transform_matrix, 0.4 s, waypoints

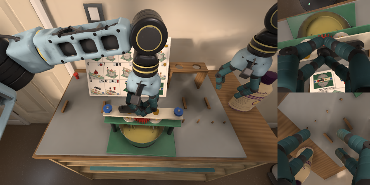R 418 -301 1113, 1 0 -100, 64 77 1, 40, tips 19 -28 131, 19 28 132, -19 28 131, -19 -28 131. L 349 -11 1095, -12 3 -99, 26 97 0, 0, tips 19 6 131, 19 -7 131, -19 -5 130, -19 9 130. Base. Head 0 50. Camera 127 -1 1431, 64 0 -77, 0 -100 0
right matrix: -0.768 0.641 0.007 0.418 0.641 0.768 0.005 -0.301 -0.002 0.008 -1.000 1.113; gripper: 0.040; thumb: 0.019 -0.028 0.131; index: 0.019 0.028 0.132; middle: -0.019 0.028 0.131; ring: -0.019 -0.028 0.131
left matrix: -0.958 0.262 -0.117 0.349 0.260 0.965 0.032 -0.011 0.121 0.000 -0.993 1.095; gripper: 0.000; thumb: 0.019 0.006 0.131; index: 0.019 -0.007 0.131; middle: -0.019 -0.005 0.130; ring: -0.019 0.009 0.130
base: 0.000 0.000 0.000
head: 0.002 0.873

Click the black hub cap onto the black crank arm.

right matrix: -0.768 0.641 0.006 0.420 0.641 0.768 0.003 -0.301 -0.002 0.006 -1.000 1.113; thumb: 0.019 -0.029 0.131; index: 0.019 0.028 0.131; middle: -0.019 0.029 0.131
left matrix: -0.955 0.262 -0.139 0.350 0.259 0.965 0.039 -0.010 0.145 0.001 -0.990 1.103; thumb: 0.019 0.004 0.130; index: 0.019 -0.003 0.129; middle: -0.019 -0.001 0.129; ring: -0.019 0.003 0.129
